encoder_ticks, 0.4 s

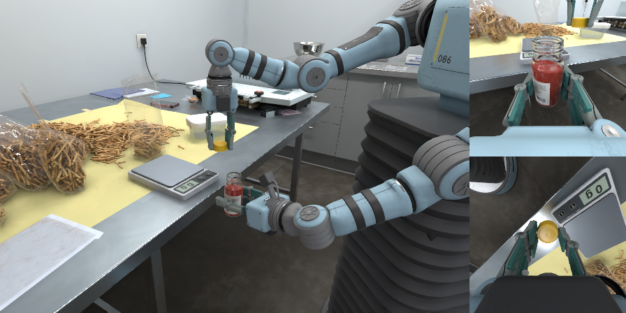R joints 60 4 49 2 -109 -96, 539 -249 867, -1 -1 -100, 100 5 -1, 37. L joints 37 -11 29 84 -50 70, 545 -89 788, 46 -86 -21, -88 -47 0, 41. Torso joints 302. Camera 687 508 1173, -22 -88 -41, -97 24 2
2726,2096,2610,2066,804,958,37,2466,1918,2380,3001,1483,2843,41,302

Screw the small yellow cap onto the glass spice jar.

2778,1968,2552,2009,810,655,15,2465,1918,2383,2999,1482,2845,15,302
